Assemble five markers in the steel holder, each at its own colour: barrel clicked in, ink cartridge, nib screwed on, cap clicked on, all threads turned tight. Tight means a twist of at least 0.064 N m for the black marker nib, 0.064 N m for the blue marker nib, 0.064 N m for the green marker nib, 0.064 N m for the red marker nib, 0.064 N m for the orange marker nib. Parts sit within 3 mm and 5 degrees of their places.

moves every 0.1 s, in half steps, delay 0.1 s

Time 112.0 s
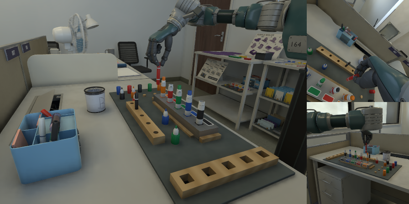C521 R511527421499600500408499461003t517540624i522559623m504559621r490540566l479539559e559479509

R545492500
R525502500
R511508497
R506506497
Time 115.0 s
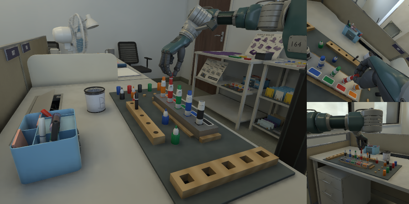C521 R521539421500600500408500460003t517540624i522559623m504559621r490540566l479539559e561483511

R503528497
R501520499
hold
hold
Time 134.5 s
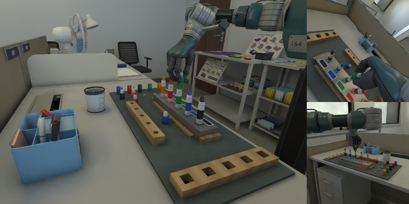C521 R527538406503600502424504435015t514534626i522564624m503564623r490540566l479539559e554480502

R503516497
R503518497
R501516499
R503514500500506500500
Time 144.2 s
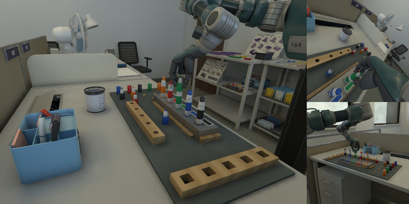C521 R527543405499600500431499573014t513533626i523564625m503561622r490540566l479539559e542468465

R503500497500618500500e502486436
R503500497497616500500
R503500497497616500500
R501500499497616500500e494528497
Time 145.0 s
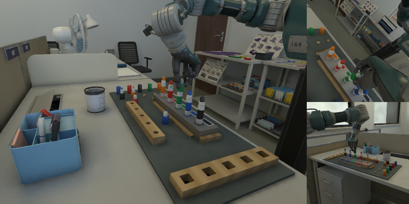C521 R526543405499600500580501560014t513533626i523565625m503561622r490540566l479539559e541470454

R503500500499616499500
R501500501500616500500
R501500501499616501500
R501500501497616500500
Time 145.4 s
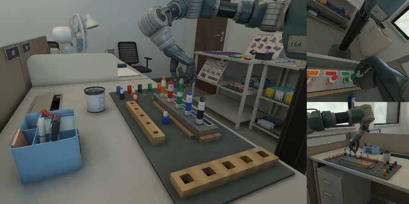C521 R526544405499600501598501480014t513533626i523564625m503561622r490540566l479539559e541472468

R501500501497616500500
R501500501497612500500
R501500501497598500500
R503500500497576500500
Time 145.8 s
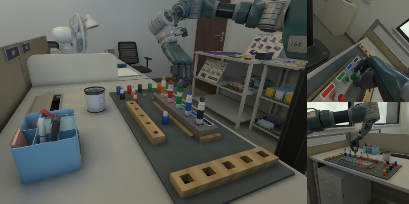C521 R526544406499600501553501415014t513533626i523564625m503561622r490540566l479539559e548471489

R501500499499544501500
hold
R503500497500502500500
hold
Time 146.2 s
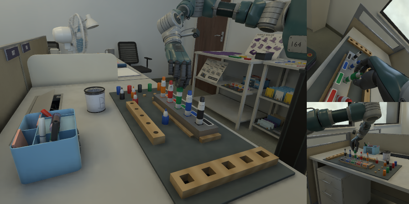C521 R526544406499600500528500404014t512533626i523564625m503561622r490540566l479539559e551469496

Rt501511497i499494498m501496498
Rt500504499i500498499m500498499
Rt500499500i500501500m500501500
R503500500t500499500i500502500
R503500500500496500500t500499500i500502500m500502500
R503500500500472500500t500498500i500503500m500502500
R503500497501444501500t501494499i500506500m500507501
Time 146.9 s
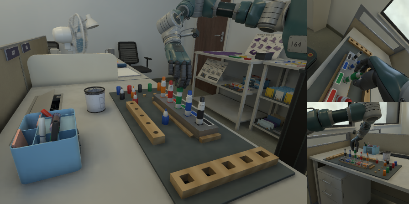C521 R526544406499600500531500405019t512531626i524567624m503563623r490540566l479539559e551469496

R501500496503414500500t502489499i500508501m501513502
R503498494503394500500t502492499i500506501m502510502
R506498494501384499500t502496499i500502500m503505501e464512401
R504498496503384500500i500498500m502499501e469506395
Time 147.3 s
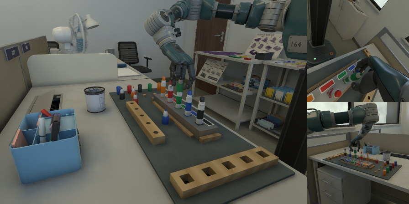C521 R526544405499600500582501442038t514522625i524574625m504575625r490540566l479539559e545473484

R506498497503384500500t501501500i500496500m501497501
R506498497503382500500m501496500
R504498499503382500500e492494415
R504498499504384501500
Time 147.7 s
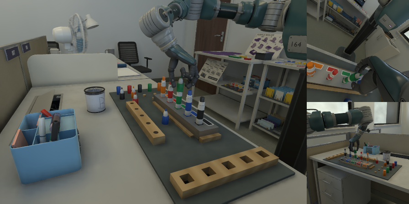C521 R527544405499600499597501523033t515523625i524571625m506571625r490540566l479539559e541474465

R503498500503384503500e502476442
R503500500503382503500e507458451
R503498500503382503500
R504498501504384501500
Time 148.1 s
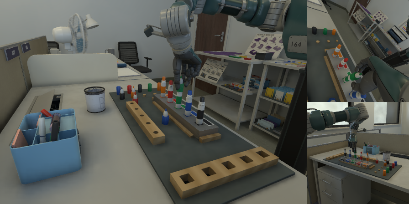C521 R527544405499600500548501588033t515523625i524570625m506571625r490540566l479539559e541469452

R504498501503384500500e507470504
R503500503503384500500
R501498501503384500500
R503498500503384500500
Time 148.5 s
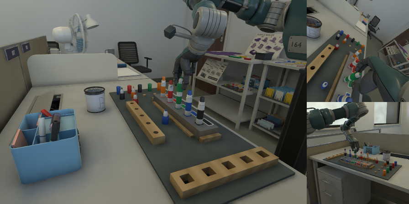C521 R527544405499600500466500594033t515523625i524570625m506571625r490540566l479539559e543462453

R501498501503384500500
R501498501501386501500
R501498501501386501500
R501500501503384500500e521520617
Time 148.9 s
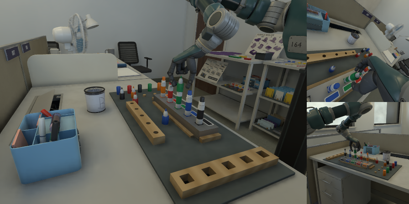C521 R527544406499600500408499538033t515523625i524570625m506571625r490540566l479539559e545457466

R500500500503384500500e526546634
R499500501501386499500
R499498501500402500500e538538601
R497496500499424501500e531534571
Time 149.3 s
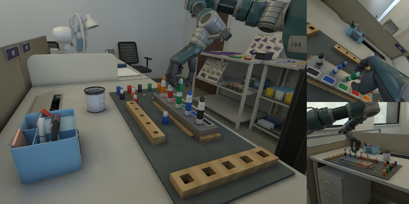C521 R527544406499600501409500458033t515523625i524570625m506571625r490540566l479539559e550463490

R499500499499458501500
hold
R501500499
hold
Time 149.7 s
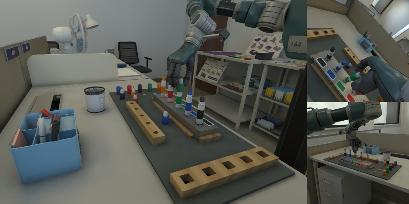C521 R527543406498600500424499436033t515523625i524570625m506571625r490540566l479539559e554467499

R501498501500500500500t501507500i498497500m498496501
Rt500510500i498493498m498492497
Rt500510500i499492498m498492497
Rt501510499i500493498m499492497
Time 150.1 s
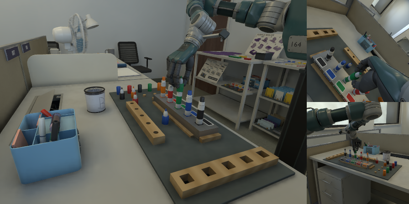C521 R527543406498600500424499436021t516530625i522566624m505565624r490540566l479539559e554467499

Rt501512498i500494499m500494498
Rt501515497i500494499m500494498
Rt500515496m500494497
R503500497t500515496i499493498m500493497
Rt499515496m500494497
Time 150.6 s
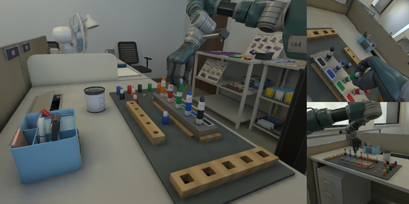C521 R527543406499600500423499436014t515533625i523566625m504559622r490540566l479539559e554467499

hold
hold
R503500500500528500500
R506502500499558499500
R506502497500588500500
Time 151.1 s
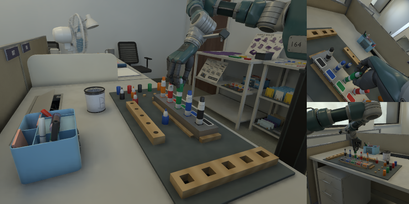C521 R527543406499600500419499441014t514534625i523566625m503560622r490540566l479539559e553467498

R506502497499606501500
R506502497499616501500
R506502497499618501500e464504389
R506500497500618500500
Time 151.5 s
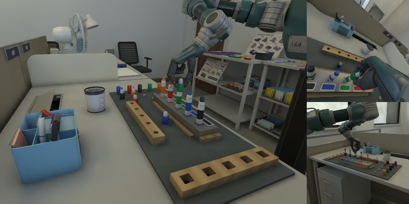C521 R527543406499600499400499508014t513534625i523566624m503560622r490540566l479539559e545468482

R506502497500618500500e482500399
R506502497500618500500e493476405
R504500496500616500500e502464414
R501500496500618500500e502484434
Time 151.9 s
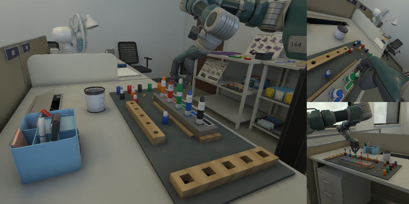C521 R527544406499600500439500580014t513534625i523566624m503560622r490540566l479539559e542467461

R501500496497618500500
R501500496497616500500e492542486
R500500497497616500500
R500500497499616499500
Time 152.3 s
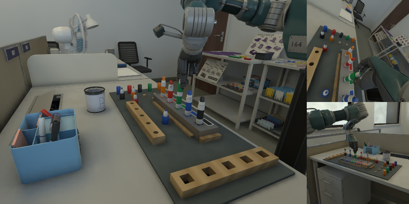C521 R527544405498600500519500598013t513534625i523566624m503559621r490540566l479539559e541468452

R501500499497616500500
R500500500497616500500e498516541
R499500501497616500500
R499500501497616500500
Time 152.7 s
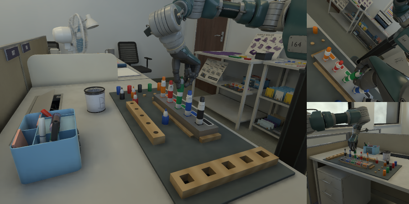C521 R526544405499600500586501551013t513534625i523566624m503559621r490540566l479539559e540473457

R499500501497616500500
R500500503497616500500
R500500503497616500500e525496599
R500500503497616500500
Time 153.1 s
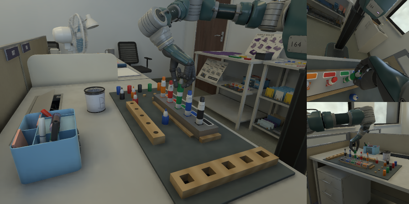C521 R526544405499600500595501470013t513534625i523566624m503559621r490540566l479539559e542475474

R501500504499614499500
R503500503497598500500
R503500503499576501500
R503500500499544501500
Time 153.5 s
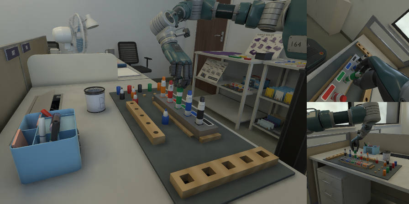C521 R526544406499600500546501411013t513534625i523566624m503559621r490540566l479539559e549472493

hold
hold
hold
Rt501507498i499496499m500497499
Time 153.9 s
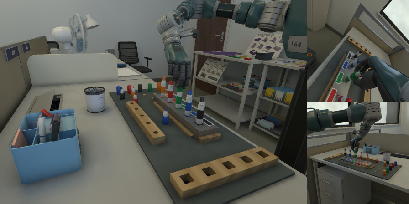C521 R526544406499600500528500404013t513534625i523566624m503559621r490540566l479539559e551471496

Rt499500500i500499500m500499500
Rt500499500i500501500m500501500
R501500499500496500500t500499500i500502500m500502500
R503500497500472500500t500498500i500503500m500503500
R503500497503444500500t500498500i500503500m500503500
R503500494503414500500t501490499i500508500m500511502
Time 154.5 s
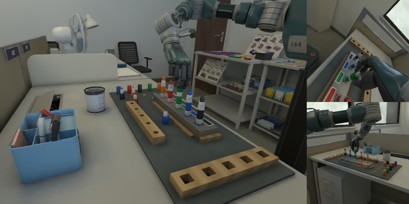C521 R526544406499600500540500408019t512531625i523569625m503562622r490540566l479539559e551472495

R504498493503394500500t502491499i500506501m502511503e462514414
R506498492500384500500i500503500e462508397
R507498493500382500500i501499500m503502501e469506395
R507498496503384500500t501500500i501497500m502499501e478502398
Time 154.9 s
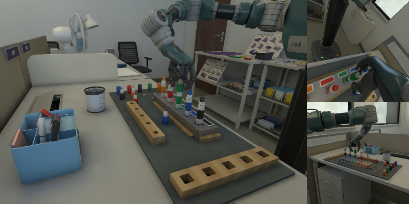C521 R526544405499600499592501461036t514523625i523575625m505573625r490540566l479539559e544474479

R506498497504384501500i500496501m501498501
R506498497504382501500i500497500
R506498497504382501500m500499500
R506498497503384503500e503466438
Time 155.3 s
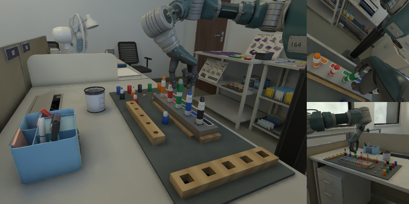C521 R527544404500600500591501542033t515523625i524571625m506571626r490540566l479539559e540474460

R506498500503384503500
R506498503504382501500e507462470
R506500503503384500500
R504498501503384500500
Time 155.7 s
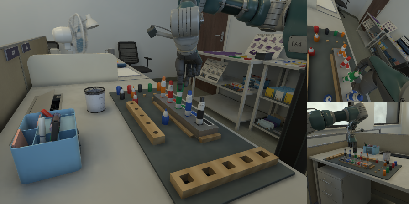C521 R527544405499600500528500596033t515523625i524570625m506571625r490540566l479539559e541468451

R503498503503384500500e507468518
R503498503503384500500
R503500503503384500500
R501500501501384501500e507488569
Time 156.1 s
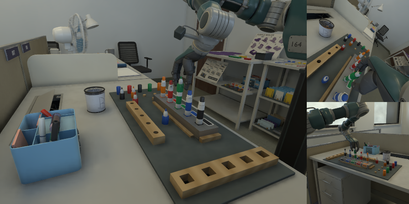C521 R528544405499600500448499585033t515523625i524570625m506571625r490540566l479539559e543461455

R499498501501384501500
R499498504503384500500
R500498503503384500500e525510613
R500500500501384499500e530538630
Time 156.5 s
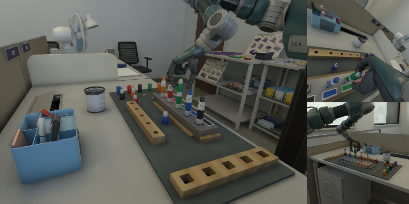C521 R527544406499600501402499517033t515523625i524570625m506571625r490540566l479539559e545458471

R497500500501388499500
R496498501500404500500e536544602
R497496500499424501500
R497500500499456501500
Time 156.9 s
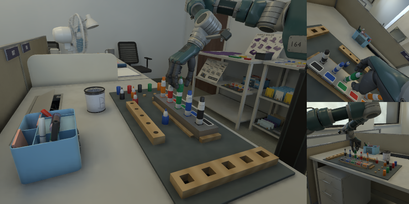C521 R527544406499600501416500446033t515523625i524570625m506571625r490540566l479539559e551465494

hold
hold
hold
Rt501509500i497496500m498495500
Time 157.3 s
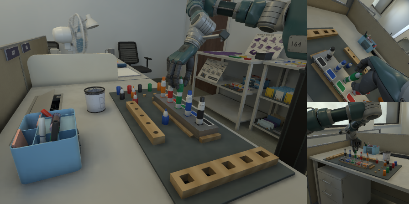C521 R527544406498600500424499435033t515523625i524570625m506571625r490540566l479539559e554467499

Rt501511500i498492499m498491497
Rt501511500i499492499m498491497
Rt501512499i500491498m500491497
Rt501516497i500491497m500492497
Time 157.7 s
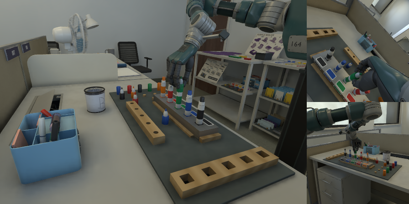C521 R527544406499600500424499436018t516531625i522565625m504562623r490540566l479539559e554467499

Rt501518495m501492496
Rt500518495i499491497m500492496
Rt499518495
Rm500492496
R501498499m501492496
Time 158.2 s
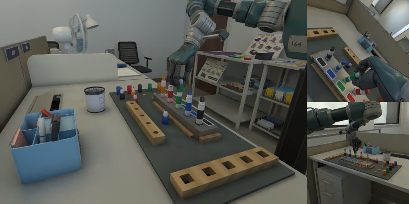C521 R527544406499600500423499436014t515532626i523564624m503559622r490540566l479539559e554467499

hold
hold
R503500500500528500500
R504500499500558500500
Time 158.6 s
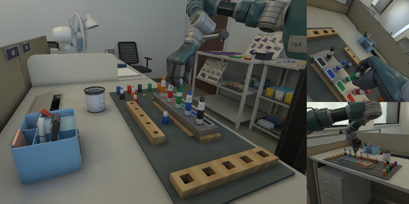C521 R527544406499600500423499436014t515532626i523564624m503559622r490540566l479539559e554467499

R506500497499586501500
R506500497499604501500e459498411
R504500499499614501500
R504500499499616501500e465500394
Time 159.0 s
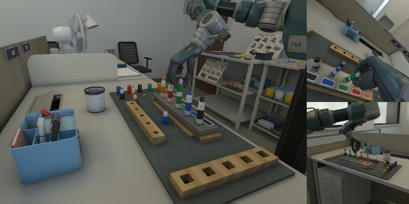C521 R527544406499600500401499486014t514532626i523564624m504559622r490540566l479539559e548467487

R504500499499616501500
R504500499500616500500e481510407
R506500497500614500500e492484409
R503500497500614500500e499472417
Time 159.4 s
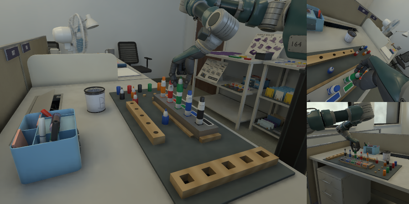C521 R527544406499600500423500563014t514532626i523564624m504559622r490540566l479539559e542468466

R503498497499616501500e503474432
R503498497499616501500
R503498497497614500500
R501500499499614499500
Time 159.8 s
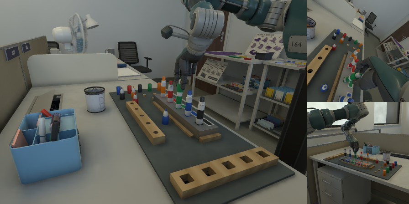C521 R527544405498600500495500600014t514532626i523564624m504559622r490540566l479539559e542465452

R501500499499614499500e494528503
R501500499497614500500
R501500499499614501500
R501500499497614500500
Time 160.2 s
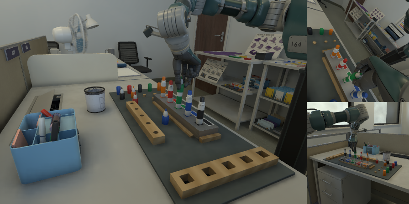C521 R526544405499600500570501572014t514532626i523564624m504559622r490540566l479539559e541470454

R500500500499614499500
R500500500497614500500
R501500501499614501500
R501498501497610500500
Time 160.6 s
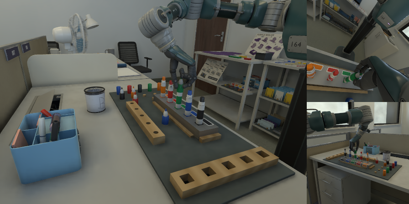C521 R526544405499600500600501497014t511533626i523564624m504559622r490540566l479539559e541473467

R501498501499592499500
R501498501499570499500
R503500500499558501500
R501500501499556501500
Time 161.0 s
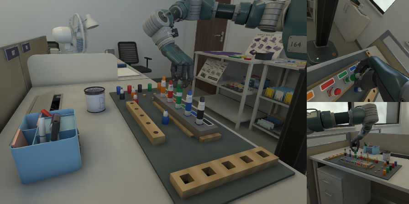C521 R526544406499600500577501436012t507534625i523563624m504558622r490540566l479539559e545473483

R503498503499558501500
R503498503500554500500e520484537
R504498501500534500500t508513497
Rt507511497i499491497m500498499
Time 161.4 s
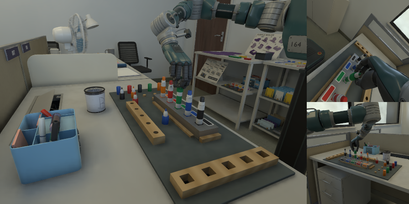C521 R526544406499600500545500411006t507537624i523564624m504554619r490540566l479539559e549471493

Rt506511497
Rt505510498m501500500
R504500501501502501500
R504500501501524501500
